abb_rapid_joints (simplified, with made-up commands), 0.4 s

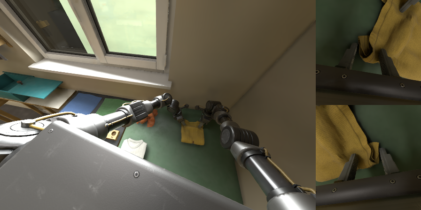R joints 49 -6 -2 20 -18 -78 -66, 606 -140 19, -18 9 -98, 98 -1 -18, 48. L joints 45 1 -48 39 -55 -25 33, 575 -10 21, 9 -49 -87, -86 -48 18, 48. Torso joints 899. Base. Head 22 53. Camera 119 28 786, 56 23 -80, 38 -93 0
T_ROB_R: MoveAbsJ [48.9,-6.3,-1.9,19.8,-17.6,-78.2,-65.6], v10, fine, tool0;
T_ROB_R: g_MoveTo 48.0;
T_ROB_L: MoveAbsJ [44.8,0.9,-47.8,39.5,-55.1,-25.0,32.8], v10, fine, tool0;
T_ROB_L: g_MoveTo 47.9;
Set_torso [898.8];
Set_base [0.0,0.0,0.0];
Set_head [22.0,53.0];

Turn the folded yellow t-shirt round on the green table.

T_ROB_R: MoveAbsJ [50.7,-7.7,0.3,15.4,-7.3,-78.4,-75.3], v50, fine, tool0;
T_ROB_R: g_MoveTo 37.9;
T_ROB_L: MoveAbsJ [45.9,-0.3,-47.1,35.2,-56.5,-22.9,32.1], v50, fine, tool0;
T_ROB_L: g_MoveTo 37.9;
Set_base [-0.1,0.0,0.0];
Set_head [21.9,53.0];
